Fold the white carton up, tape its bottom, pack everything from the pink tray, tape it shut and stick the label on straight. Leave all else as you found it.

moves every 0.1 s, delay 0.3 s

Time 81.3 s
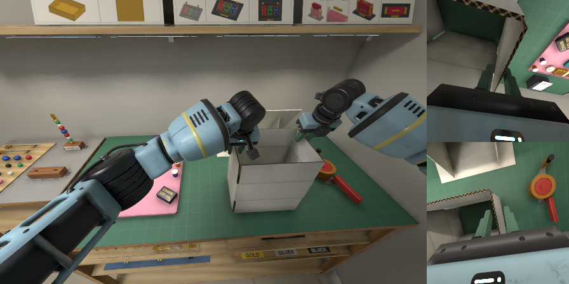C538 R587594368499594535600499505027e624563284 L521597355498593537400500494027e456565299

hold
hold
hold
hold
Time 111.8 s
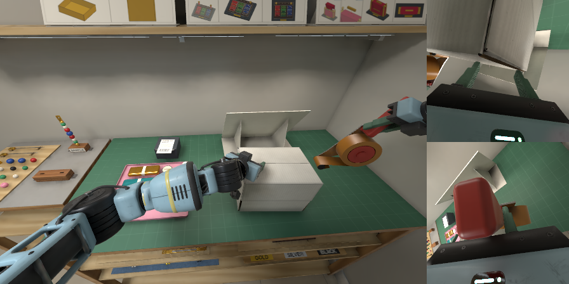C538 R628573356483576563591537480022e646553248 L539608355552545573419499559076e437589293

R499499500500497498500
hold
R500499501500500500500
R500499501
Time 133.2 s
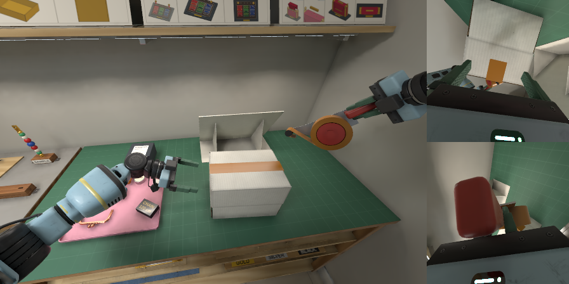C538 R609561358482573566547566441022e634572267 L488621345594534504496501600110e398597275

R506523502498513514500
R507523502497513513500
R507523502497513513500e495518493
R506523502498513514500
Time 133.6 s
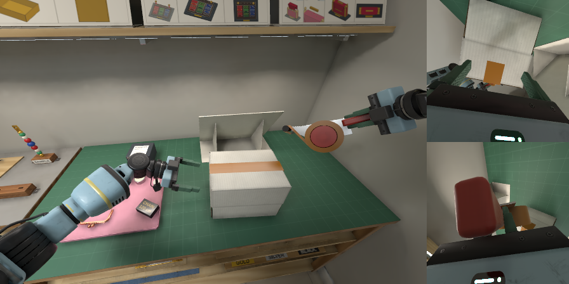C538 R613570360481571568520571432022e635578263 L489622346594534504496500600110e401598276

R506524502498513514500
R507524502498512514500
R507523502498513514500 L500500500
R506523503498513514500
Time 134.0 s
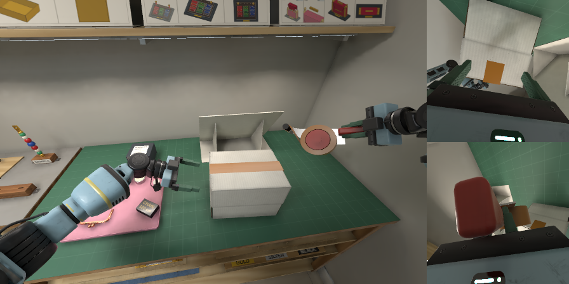C538 R616581361480569569491569428022e633585260 L489622346594534504495500600110e401597276

R506524503498513514500
R507526502498512514500
R507527502498512514500
R507529502498512514500
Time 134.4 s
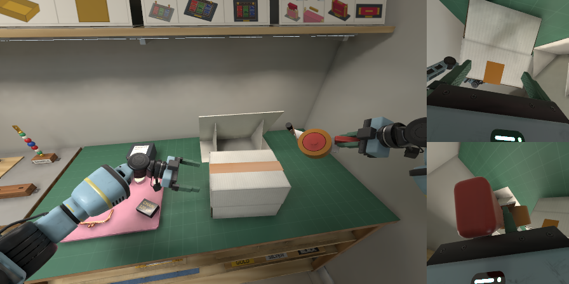C538 R618591362480568571466563430022e631592256 L489623346594534504495500600110e401598276

R506530502498512514500
R506531503498512515500
R506532503498512515500
R507533502498512515500e484518498
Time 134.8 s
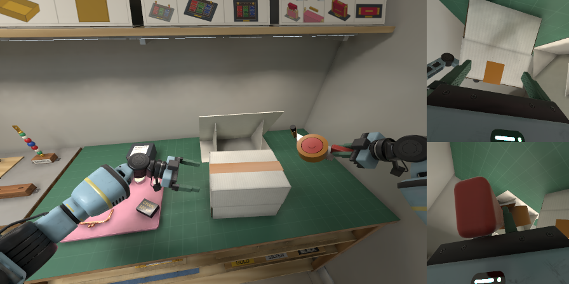C538 R622606363480566572438549438022e627600254 L489623346594534504495500600110e401598276

R507531502498512515500
R507531503498512514500
R507532503498512514500
R507533502498511515500
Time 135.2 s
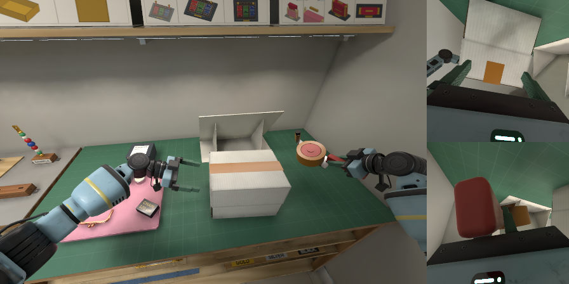C538 R625621364479565573419530450022e621607252 L489623346594534504495500600110e401597276

R507533502499511514500
R506538502499509511500
R503543501499506508500
R501534501500503504500
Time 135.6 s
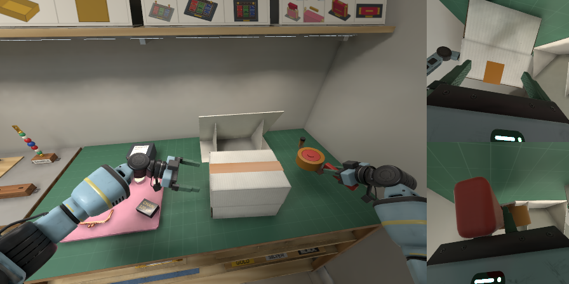C538 R629636366479563575407510466022e615612253 L489622346594534504495500600110e401597276

R500521500
R500510500
R500506500501501501538
R500502500
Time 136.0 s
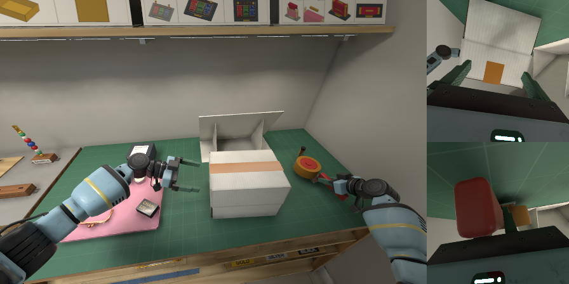C538 R630652366479563575404500473022e610615254 L489622346594534504495500600110e401598276

R499502499501500500500
hold
hold
hold
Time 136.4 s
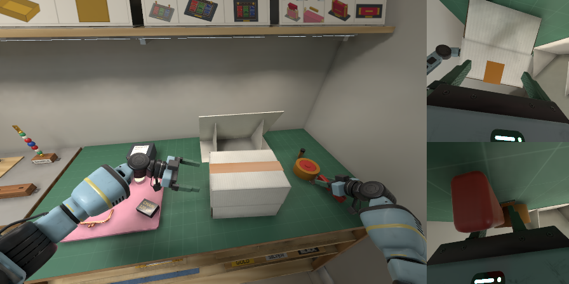C538 R630655367480562576403500474050e609616255 L489622346594534504495500600110e401598276

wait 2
R501492497
R501483495500500500503
R501469491499499500500
R499461488499497500518e511496490
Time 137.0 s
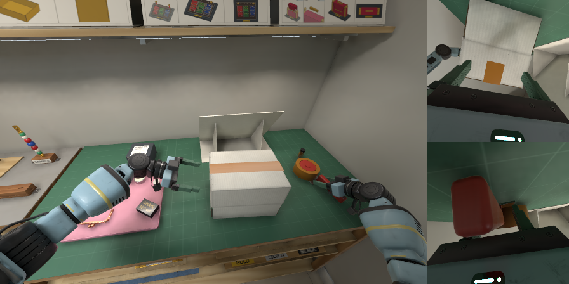C538 R630654366480562576403500474060e608616255 L489623346594534504495500600110e401598276

R490465489498491500500
R481477491495485500521
R477487493495482499500
R475492494495482499513
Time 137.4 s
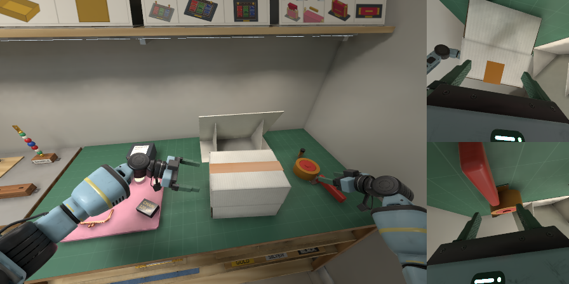C538 R629641362477562575404500471081e612615251 L489622346594534504495500600110e401598276

R475494495495482500500
R475494495496481501500
R475495495498481502500
R475494495499482503500
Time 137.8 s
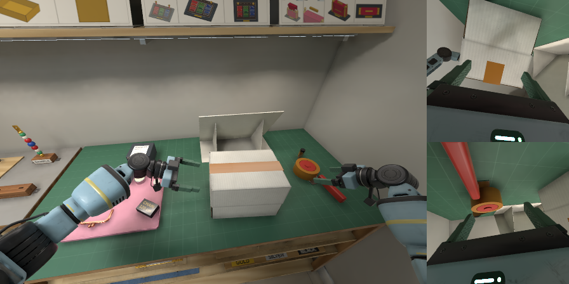C538 R619635359460568561415498447108e616611253 L489623346594534504495500600110e401598276

R475494494499482504500
R476493494499482504500
R476493495500482505500
R476493495502482506500
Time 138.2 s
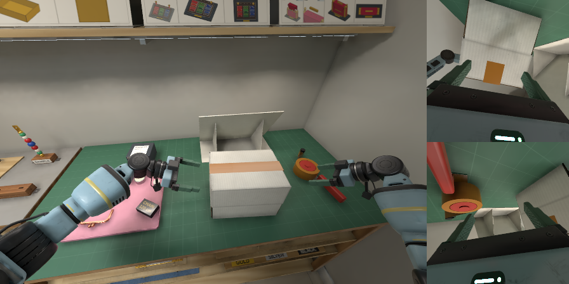C538 R608632357442568545434494425108e617608259 L489623346594534504495500600110e401598276

R476493495502483506500
R476492495503483507500
R476492495503484508500
R476493495504485509500
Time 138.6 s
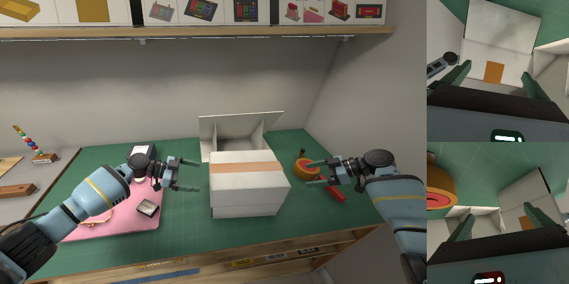C538 R597629355427562528457491410108e615605265 L489623346594534504495500600110e401598276

R476492495505485510500
R477492495505485510500
R478492495505486510500
R480493495505488510500e494496510
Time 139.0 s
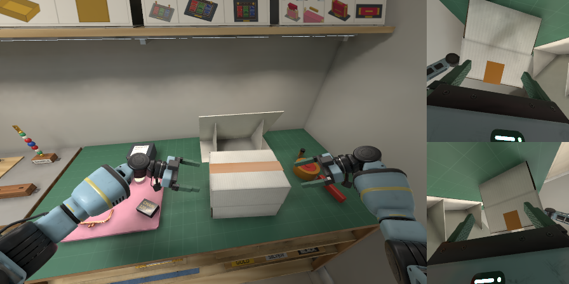C538 R586626352415551512482492402108e611604272 L489623346594534504495500600110e401598276

R485494497503491508500e498495507
R492496498502495505500e500496505
R496498499501498502500
hold
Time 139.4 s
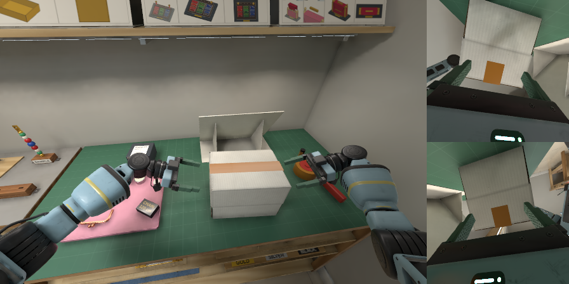C538 R578623350408538499501498400108e606602277 L489623346594534504496500600110e401598276

hold
R500500500500500500500
R499501500 L501501500
R495505500500499500500 L506505499
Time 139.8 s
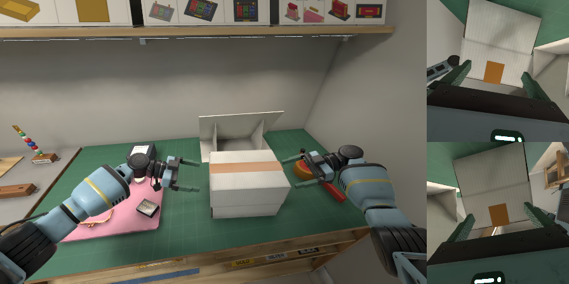C538 R575622350406534495506500400108e606601278 L489622346594534504495500600110e401598276

R489510501500498500500 L512510498500499500500
R485511501 L517511498500498500500e507504501
R483510500500499500500 L519510498
R485506499 L516505499500499500500
R489503499 L512503500
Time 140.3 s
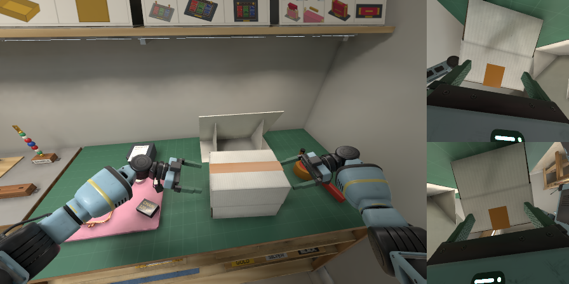C538 R573624350406534493507500400108e605601279 L492625346594534505495500600110e403599276

R492500500 L507500501
R494500499 L506500500
R494500499 L507499500
R494500500 L507499499
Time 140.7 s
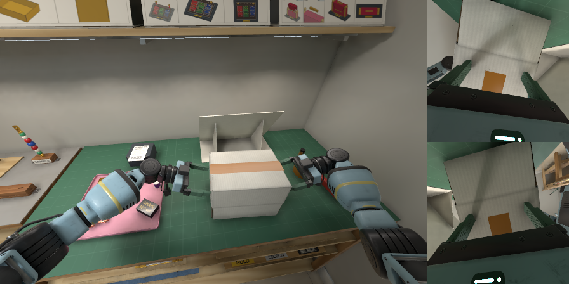C538 R567627350406534493508500400108e602604279 L498628345594534506493500600110e406600277

hold
hold
R493497499499499500500 L508495499499500499500
R492493498497499500500 L509491498497500499500
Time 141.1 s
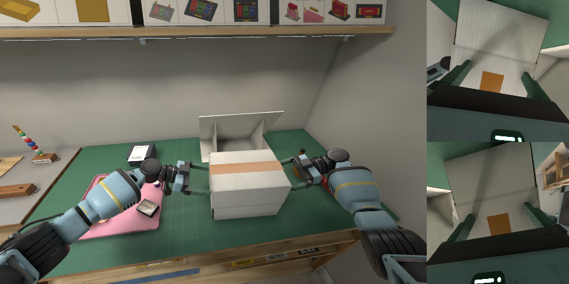C538 R567627350406535493507500400108e602604278 L498628346594534507493500600110e406600277

R493486497492499500500 L509484497492500499500
R493481497487499500500e503493505 L510479495487500498500
R493481496485499500500e506490505 L510478495485500497500
R493485495484499501500e505491505 L511483495484500496500
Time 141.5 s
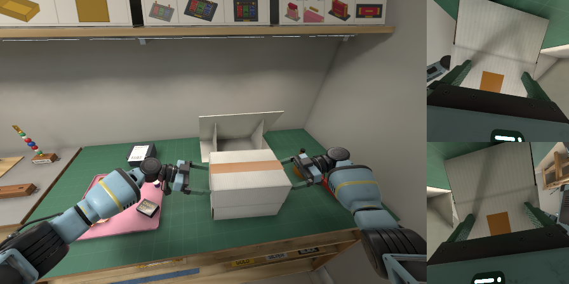C538 R567625350407535492508498400108e602604279 L498626346594535506493502600110e406599277

R493489496484500501500e503492505 L511486494484500496500
R494492496483500501500e500494505 L511491494484500496500
R493493496483500501500e500494505 L511492495484499496500
R493494496484500501500e501495504 L510493495484499496500
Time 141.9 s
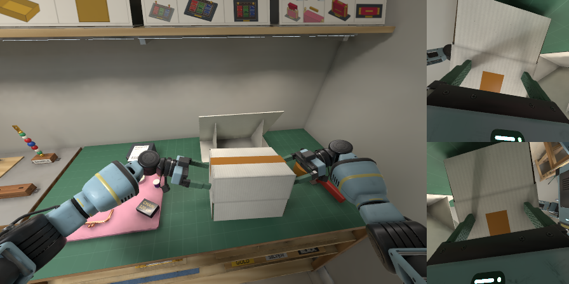C538 R567618348407533485508477403108e605599281 L499618344595532500492524597110e405596280

R493495496484501502500e499497503 L511493494484499496500
R494496496484501502500 L511494494484499496500
R493497497484501501500 L511496494484498496500
R493500497484502501500 L510498495484498495500
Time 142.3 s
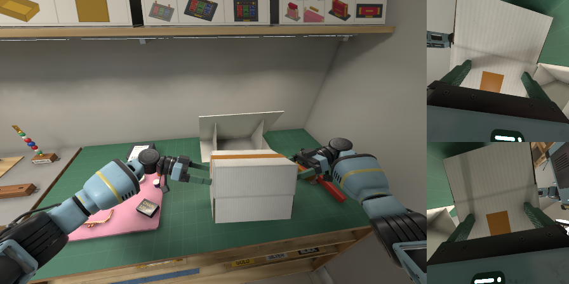C538 R568614347406527478507453412108e607595283 L500615342596527494493547588110e406595281

R493501497485503501500 L510499495485497495500e503504499
R493501497485503501500 L511500494485497495500
R493501498484503501500 L511499494484497496500
R493502498484503501500 L511499495484497496500
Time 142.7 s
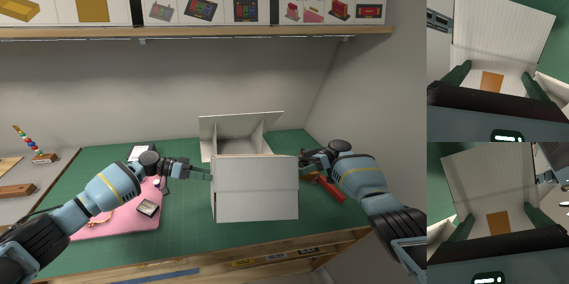C538 R568613345405519474507433426108e606595284 L500614341598519492493567574110e407597280

R493503498484504501500 L511500495484497496500
R493504497484504500500 L511502495484497496500
R493504497485504499500 L511502495485496496500
R493505498485505499500 L511502495485496496500e504512492
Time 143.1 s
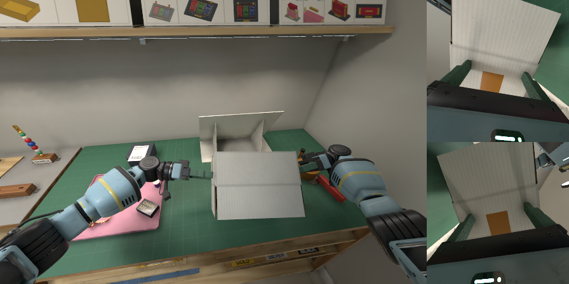C538 R569613344404511474506418444108e605596284 L501615339599512494494582556110e406599278

R493506498485505499500 L511503495485496497500
R493507498485505498500 L511503495485496497500
R493506499485505498500 L510503495485496497500e504509492
R493508498485504498500 L510503495484496497500e505512490
